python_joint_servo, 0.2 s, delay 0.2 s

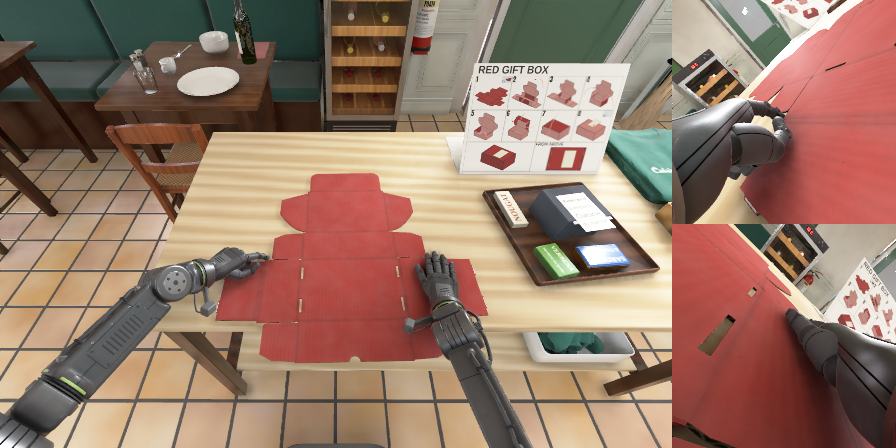R joints -10 12 -10 100 -20 -34 36, 483 -221 738, 36 -5 -93, 93 -12 36, 26, tips 47 87 62, 21 122 80, 4 129 85, -15 122 80, -33 104 71. L joints 10 40 -29 88 74 -31 -37, 514 206 768, 21 -24 -95, -76 57 -32, 0, tips 27 -66 79, 25 -93 101, 4 -34 54, -9 -32 50, -18 -32 46. Torso joints 753. Base. Head 0 50. Camera 128 0 1418, 64 0 -77, 0 -100 0
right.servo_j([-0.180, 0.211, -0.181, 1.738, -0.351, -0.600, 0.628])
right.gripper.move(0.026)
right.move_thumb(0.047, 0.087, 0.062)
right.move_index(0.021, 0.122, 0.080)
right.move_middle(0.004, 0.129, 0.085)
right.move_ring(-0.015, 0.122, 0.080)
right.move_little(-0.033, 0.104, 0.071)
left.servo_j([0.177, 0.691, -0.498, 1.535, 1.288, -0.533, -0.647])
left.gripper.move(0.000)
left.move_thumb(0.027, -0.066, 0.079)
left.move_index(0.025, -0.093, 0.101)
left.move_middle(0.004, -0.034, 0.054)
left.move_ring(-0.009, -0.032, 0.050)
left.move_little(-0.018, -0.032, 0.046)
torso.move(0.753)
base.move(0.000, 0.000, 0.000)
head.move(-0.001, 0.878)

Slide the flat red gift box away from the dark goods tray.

right.servo_j([-0.301, 0.202, -0.271, 1.847, -0.542, -0.665, 0.800])
right.gripper.move(0.011)
right.move_thumb(0.046, 0.087, 0.062)
right.move_index(0.024, 0.119, 0.083)
right.move_middle(0.004, 0.125, 0.090)
right.move_ring(-0.015, 0.120, 0.084)
right.move_little(-0.034, 0.103, 0.071)
left.servo_j([0.049, 0.801, -0.445, 1.613, 1.434, -0.511, -0.762])
left.move_thumb(0.028, -0.066, 0.079)
left.move_index(0.024, -0.085, 0.105)
left.move_little(-0.018, -0.031, 0.046)
